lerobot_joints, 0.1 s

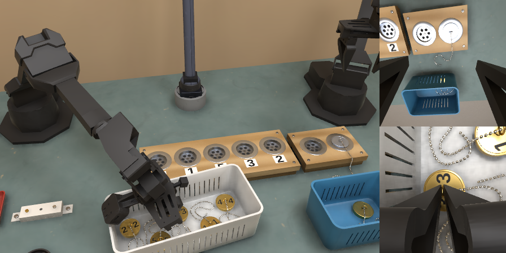R joints 38 45 61 24 74 105, 441 -67 33, -22 33 -92, 94 31 -11, 2. L joints 26 -27 109 1 95 22, 258 367 261, 3 -4 -100, 7 100 -4, 66. Camera 912 -71 667, -76 6 -64, 8 100 0
{"right_j1.pos": 38.3, "right_j2.pos": 44.5, "right_j3.pos": 60.9, "right_j4.pos": 24.0, "right_j5.pos": 73.9, "right_j6.pos": 104.6, "right_grip.pos": 3, "left_j1.pos": 26.3, "left_j2.pos": -27.0, "left_j3.pos": 109.0, "left_j4.pos": 1.4, "left_j5.pos": 95.3, "left_j6.pos": 22.3, "left_grip.pos": 100}

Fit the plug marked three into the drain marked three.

{"right_j1.pos": 38.3, "right_j2.pos": 44.5, "right_j3.pos": 60.9, "right_j4.pos": 24.1, "right_j5.pos": 73.9, "right_j6.pos": 104.6, "right_grip.pos": 0, "left_j1.pos": 26.3, "left_j2.pos": -27.0, "left_j3.pos": 109.0, "left_j4.pos": 1.4, "left_j5.pos": 95.3, "left_j6.pos": 22.3, "left_grip.pos": 100}
